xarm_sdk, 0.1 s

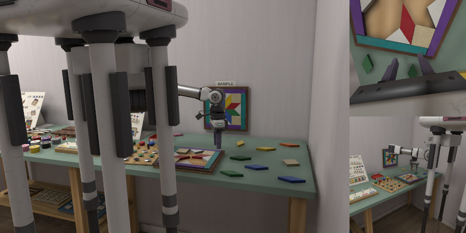R 587 -200 79, -1 0 -100, 91 41 -1, 50. Base. Camera -609 -487 479, 90 37 -21, 37 -93 -4
arm.set_servo_cartesian([586.7, -199.7, 78.5, -179.3, -0.3, 114.0])
arm.set_gripper_position(389)
base.move(0.0, 0.0, 0.0)

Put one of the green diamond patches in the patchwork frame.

arm.set_servo_cartesian([603.2, -249.8, 74.5, -179.3, -0.4, 120.0])
